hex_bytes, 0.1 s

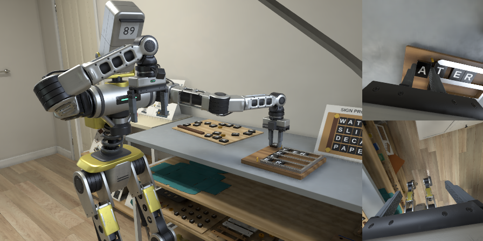R -105 212 944, 0 100 0, -70 0 -71, 110. L 420 468 1373, 0 100 0, 71 0 -71, 33. Base. Camera 519, -1 24 97, 100 4 0

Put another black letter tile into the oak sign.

8008008008008008000008047FF848800800800C5D800800800
